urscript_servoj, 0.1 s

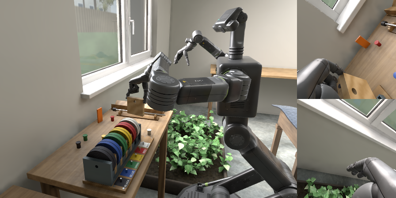R joints 116 97 -73 123 -99 99 -136, 330 -470 304, 0 0 -100, 91 -42 0, 96, tips 15 -12 123, 21 106 124, 4 106 125, -13 107 122, -28 104 102. L joints 97 46 -79 125 56 -94 60, 466 167 214, 11 23 -97, -98 17 -7, 58, tips 15 2 124, 15 -98 126, 7 -45 63, -10 -43 56, -22 -42 51. Torso joints 254. Base. Camera 147 1033 534, 27 -91 -33, -96 -29 1
servoj([2.0232, 1.7015, -1.2697, 2.1384, -1.7336, 1.7337, -2.3710]) # right
rq_move(0) # right
set_thumb([0.015, -0.012, 0.123]) # right
set_index([0.021, 0.106, 0.124]) # right
set_middle([0.004, 0.106, 0.125]) # right
set_ring([-0.013, 0.107, 0.122]) # right
set_little([-0.028, 0.104, 0.102]) # right
servoj([1.7004, 0.8070, -1.3843, 2.1820, 0.9841, -1.6459, 1.0554]) # left
rq_move(100) # left
set_thumb([0.015, 0.002, 0.124]) # left
set_index([0.015, -0.098, 0.126]) # left
set_middle([0.007, -0.045, 0.063]) # left
set_ring([-0.010, -0.043, 0.056]) # left
set_little([-0.022, -0.042, 0.051]) # left
set_torso([0.254])
set_base([0.000, 0.000, 0.0000])

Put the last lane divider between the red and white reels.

servoj([2.0233, 1.7019, -1.2694, 2.1381, -1.7337, 1.7338, -2.3718]) # right
servoj([1.7492, 0.9238, -1.3350, 2.1519, 1.0577, -1.6598, 0.9697]) # left
rq_move(140) # left
set_thumb([0.015, -0.027, 0.124]) # left
set_index([0.016, -0.072, 0.127]) # left
set_little([-0.021, -0.042, 0.051]) # left
